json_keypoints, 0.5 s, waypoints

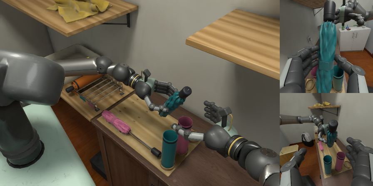R 489 -43 393, 7 97 -23, 100 -7 4, 110, tips 0 -65 145, 23 63 147, 0 63 147, -23 63 147. L 521 97 332, 30 -93 -19, -94 -26 -21, 40, tips 0 29 144, 23 -28 146, 0 -28 146, -23 -27 146. Base. Camera 94 -343 901, 42 63 -65, 82 -57 -2
{"right": {"points": [480.0, -159.4, 420.8, 424.0, -38.7, 390.6, 553.4, -47.4, 395.1], "thumb": [0.0, -64.6, 145.1], "index": [23.0, 62.5, 146.9], "middle": [0.0, 62.9, 146.6], "ring": [-23.0, 62.9, 146.9]}, "left": {"points": [484.9, 208.6, 355.1, 493.3, 88.8, 325.6, 549.6, 104.6, 337.9], "thumb": [0.0, 29.0, 143.8], "index": [23.0, -28.0, 146.1], "middle": [0.0, -28.4, 146.3], "ring": [-23.0, -27.4, 146.1]}, "base": [0.0, 0.0, 0.000]}

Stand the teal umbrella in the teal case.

{"right": {"points": [480.2, -159.1, 421.4, 423.5, -38.6, 391.3, 553.6, -46.9, 395.9], "thumb": [0.0, -65.1, 145.0], "index": [23.0, 63.4, 146.7], "middle": [0.0, 63.2, 146.5], "ring": [-23.0, 63.2, 146.9]}, "left": {"points": [465.3, 168.1, 307.3, 469.4, 50.9, 341.1, 513.1, 61.0, 341.2], "thumb": [0.0, -2.9, 130.9], "index": [23.0, -9.6, 140.9], "middle": [0.0, -8.9, 141.0], "ring": [-23.0, -9.8, 141.8]}, "base": [0.1, 0.0, 0.000]}
